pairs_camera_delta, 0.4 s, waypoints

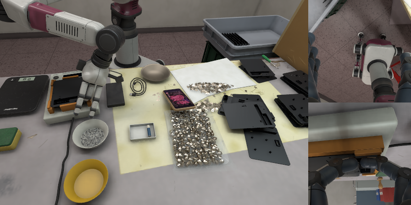R -251 -26 608, -54 67 50, 26 70 -66, 3, tips 0 -12 129, 23 93 137, 0 9 131, -23 92 138. L 331 -585 821, -4 70 72, -57 57 -59, 126, tips 0 76 145, 23 -74 147, 0 -74 147, -23 -74 147. Camera 489, 4 -70 -72

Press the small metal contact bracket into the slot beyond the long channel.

R: grip=-3 thumb thumb_x=+0 thumb_y=+2 thumb_z=-2 index index_x=+0 index_y=+1 index_z=+0 middle middle_x=+0 middle_y=-5 middle_z=-3 ring ring_x=+0 ring_y=+0 ring_z=+0 | L: position x=+0 y=+0 z=+0
